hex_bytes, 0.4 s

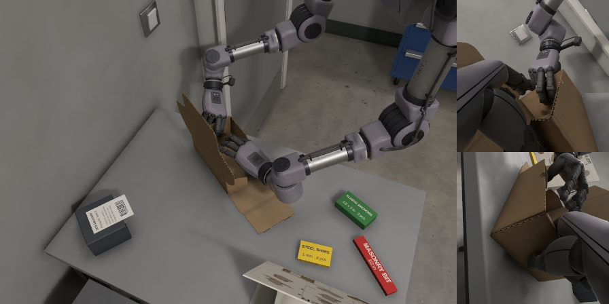R -108 986 876, -37 87 -32, 38 -18 -91, 4, tips 15 57 121, 23 74 126, 5 78 124, -12 42 54, -28 40 51. L -11 952 743, -44 74 51, 48 67 -57, 96, tips 14 14 122, 26 -102 126, 5 -107 125, -16 -107 122, -40 -102 103. Base. Camera 1012, -4 78 62, 100 5 0

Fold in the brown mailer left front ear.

800800800800800800FE88008008008008008008008008008008008008008008008687CC81F8008008000008017F0806800800800800800800800800800800800800800800800
